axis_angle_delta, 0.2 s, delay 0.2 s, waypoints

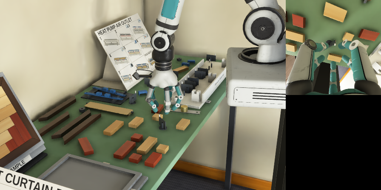R 380 -62 82, -1 -1 -100, -78 -63 1, 53, tips 0 -35 146, 33 -11 147, 20 28 147, -20 28 147, -34 -10 147. Base. Camera 191 1220 688, 19 -90 -40, -98 -19 -3

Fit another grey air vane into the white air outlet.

position: 0.5 2.0 -1.4; rotation: 0.18 -0.07 -0.98 2.1; gripper: 5.4; thumb: 0.0 0.0 0.0; index: 0.0 0.0 0.0; middle: 0.0 0.0 0.0; ring: 0.0 0.0 0.0; little: 0.1 0.0 0.0
base: 0.0 -0.1 0.0
